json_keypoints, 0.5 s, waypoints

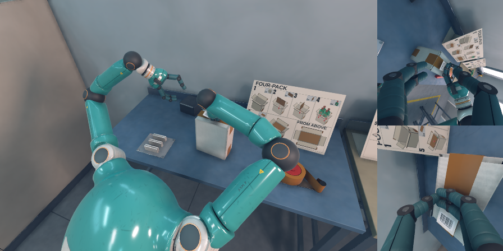R 562 19 1077, 64 19 -74, -68 -30 -67, 0, tips 0 -9 144, 12 1 145, -12 -1 142. L 475 182 1177, 54 -45 -71, 54 -46 71, 50, tips 0 34 145, 12 -33 146, -12 -33 146. Base. Camera -61 -374 1624, 56 53 -64, 65 -76 -5
{"right": {"points": [484.3, -3.6, 1166.4, 568.4, 22.1, 1084.1, 554.8, 16.0, 1070.8], "thumb": [0.0, -9.2, 143.8], "index": [11.5, 0.9, 144.9], "middle": [-11.5, -1.3, 142.4]}, "left": {"points": [410.3, 236.3, 1262.2, 494.1, 165.9, 1201.9, 456.7, 198.0, 1152.7], "thumb": [0.0, 33.8, 145.3], "index": [11.5, -32.9, 146.5], "middle": [-11.5, -32.9, 146.3]}, "base": [0.0, 0.0, 0.000]}

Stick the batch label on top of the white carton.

{"right": {"points": [482.6, 10.1, 1180.4, 566.6, 35.4, 1097.9, 553.0, 29.3, 1084.6], "thumb": [0.0, -8.7, 143.6], "index": [11.5, 2.3, 145.5], "middle": [-11.5, 6.4, 145.4]}, "left": {"points": [411.3, 236.0, 1262.2, 494.9, 165.7, 1201.5, 457.5, 197.8, 1152.5], "thumb": [0.0, 33.9, 145.2], "index": [11.5, -32.9, 146.4], "middle": [-11.5, -32.6, 146.2]}, "base": [0.0, 0.0, -0.001]}
